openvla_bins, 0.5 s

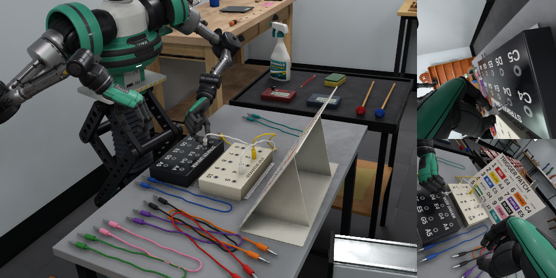R -202 -33 1198, 6 88 47, 100 -9 2, 18, tips 15 30 124, 21 63 125, 4 63 125, -12 64 122, -27 66 109. L -16 -1 1443, 38 83 -40, 92 -31 23, 1, tips 16 -34 125, 17 -56 125, 6 -45 62, -10 -43 56, -22 -42 51. Base. Camera 1550, -7 -89 -46

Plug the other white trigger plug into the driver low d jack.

128 128 128 128 128 128 48 128 128 128 128 128 128 128 128 128 128 128 128 128 128 128 125 123 138 128 128 128 0 128 128 128 128 128 128 128 128 128 128 128 128 128 128 128 128 128 128
